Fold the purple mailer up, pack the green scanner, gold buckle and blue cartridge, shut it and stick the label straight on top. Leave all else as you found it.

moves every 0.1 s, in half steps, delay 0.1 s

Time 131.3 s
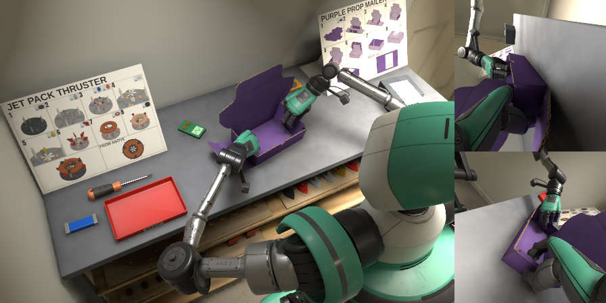C552 R558749474489599510418497442014t515535622i523564624m506564624r490542556l478542551e649711440 L512754449469573561412503452000t514459623i523447624m506448625r490457556l478458551e476716332

R498526504506502490500t502518493i499491497m499490496e498494502 Lt506463479
R498528504510504484500t500499500i500499500m500499500
R498530506508502486500i500501500m500501500 L498504504
Rt501500500i500502500m500502500
R504514506
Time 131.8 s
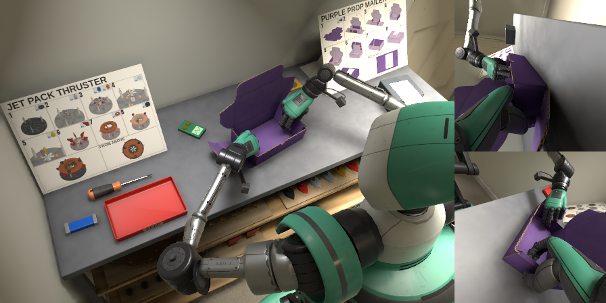C552 R558751474497599515418506443022t515530623i523568625m506567624r490543556l478542551e648710441 L512754449469573561412504452000t514459623i523447624m506448625r490457556l478458551e476716332

Rt500502499 L500502502498500500500
Rt500503499i500498500
Rt501501501i500500501m500500501r501497510l501497508
Rt501508499i500496500m500497500r501497509l501498507
Rt503521493i499489497m500490497r500499506l501499503
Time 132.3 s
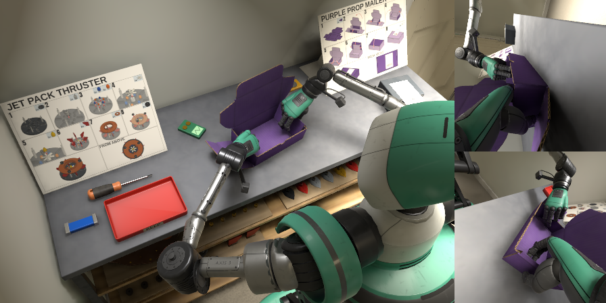C552 R558750474496599516418506443023t515531624i523570626m506569625r490540559l479539557e648709441 L512754449469573561412503452000t514459623i523447624m506448625r490457556l478458551e476716332

Rt504533484i498481493m499482492r499501501l500501498
Rt505535482i498482493m499483492r499501499
Rt505536482i498484495m499484493r500501499l501501498
Ri498486496m500486494r500500499l501501498
R502512504496502500500r500500499l500501498
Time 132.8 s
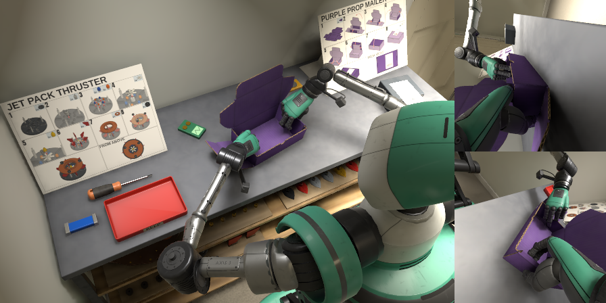C552 R558751474497599517418507443013t515534623i523563624m506563623r490544557l479541554e648709441 L512754449469573561412503452000t514459623i523447624m506448625r490457556l478458551e476716332

Rl500500498
R502512502i499486495r500499499l500500498
Rt504531485i499487496m499487495r500499499l500501498
R504516504492500506500t503525489i499491497m499490496
R506520504488498514500t502521492i499493498m500493497
R506526506488498514500t502518494i499495498m500495498
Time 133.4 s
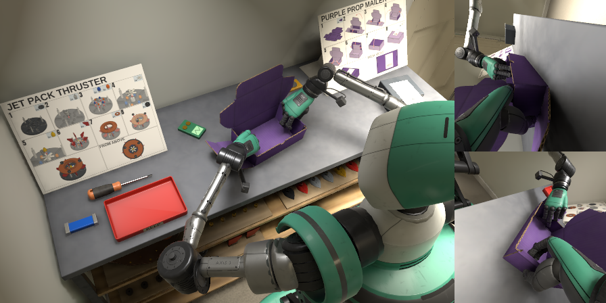C552 R558751474493599513418502443014t515534623i523563624m506563624r490544556l478542551e649711440 L512754449469573561412503452000t514459623i523447624m506448625r490457556l478458551e476716332

R506532506490500510500t502516494
Rt502515495i500496499m500497499
R508534506t502515495i500497499
Rt501514496i500498499m500498499
R508532506
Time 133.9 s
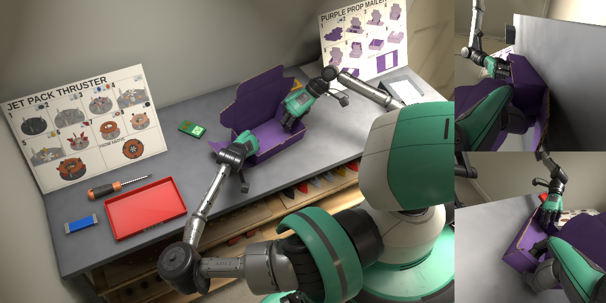C552 R558751474487599511419496441016t515531623i523563624m506562623r490544556l478542551e649712440 L512754449469573561412503452000t513459623i523447624m506448625r490457556l478458551e476716332

Rt501512497i500499500m500499500
R508534506t501509498i500500501m500501500 L500504504
R508536506t500508499i500501501
Rt500507499m500501501
R510536506t500506499i500501500m500501501r500499501
Ri500501500r500499502l501499501
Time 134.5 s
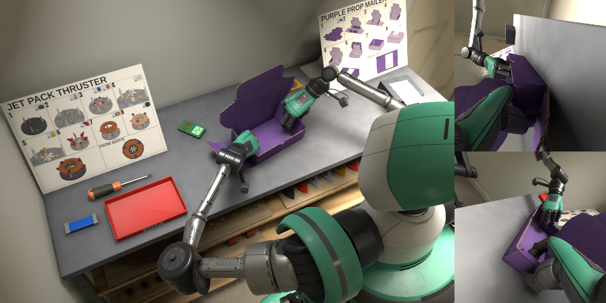C552 R557751474487598511419496441020t515530624i523565625m506564624r490544555l478542551e649712439 L512754449469573561412503452000t513459623i523447624m506448625r490457556l478458551e476716332

Rt500506499m500501500r500499503
Rt500505499r500499504l501499502
hold
Rr500498504l501500502
hold
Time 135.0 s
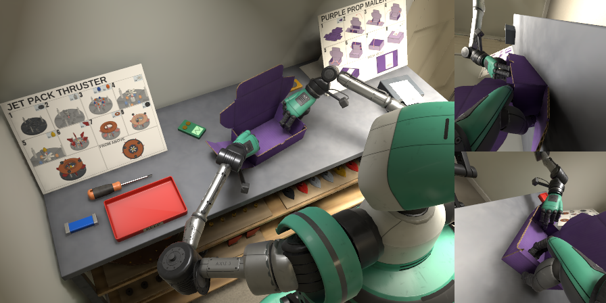C552 R558751474486598511419495442022t515529625i523566625m506566625r489543555l478541552e650712439 L512754449469573561412503452000t513459623i523447624m506448625r490457556l478458551e476716332

R510534506494502496500t501508498i500498500m500498500r500498505l501499502
R508522504500504486500t502521493i499492498m499493497
R504512502506506478500m499492497r500500502
R502510502504504484500t501505499i500499500m500499500r500500501l500501499
Rt500495501i501505501m501505502
